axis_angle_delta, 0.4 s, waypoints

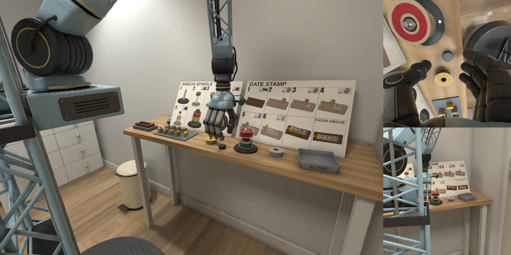R 565 -156 77, -4 -1 -100, -100 0 4, 64, tips 0 -47 175, 30 41 178, 0 41 178, -30 41 178. Base. Camera -13 -654 347, 60 74 -31, 76 -65 -6

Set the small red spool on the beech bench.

position: 3.8 -5.1 6.0; rotation: 0.09 0.02 -1.00 6.1; gripper: 6.8; thumb: 0.0 0.0 0.0; index: 0.0 0.4 0.0; middle: 0.0 0.3 0.0; ring: 0.0 0.4 0.0
base: 0.0 0.0 0.0
